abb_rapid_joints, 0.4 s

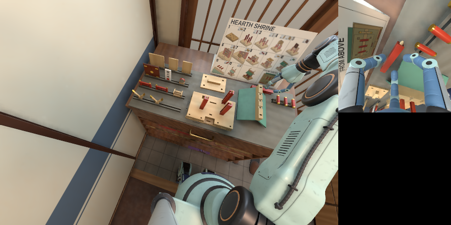R joints 21 57 45 11 76 158, 615 -208 64, -2 15 -99, -100 4 3, 44, tips 0 -30 146, 26 15 146, -26 15 146. Torso joints 276. Base. Camera 30 228 641, 40 12 -91, 30 -95 0
MoveAbsJ [21.3,56.5,45.4,10.8,75.5,158.3], vmax, fine, tool0;
g_MoveTo 44.3;
Set_thumb [0.0,-30.3,146.5];
Set_index [26.1,15.2,146.2];
Set_middle [-26.1,14.8,146.4];
Set_torso [276.1];
Set_base [0.0,0.0,0.0];

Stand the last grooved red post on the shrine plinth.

MoveAbsJ [21.2,56.1,48.4,11.2,72.6,157.7], vmax, fine, tool0;
g_MoveTo 28.8;
Set_thumb [0.0,-21.1,144.3];
Set_index [16.2,9.2,143.0];
Set_middle [-16.1,8.7,143.1];
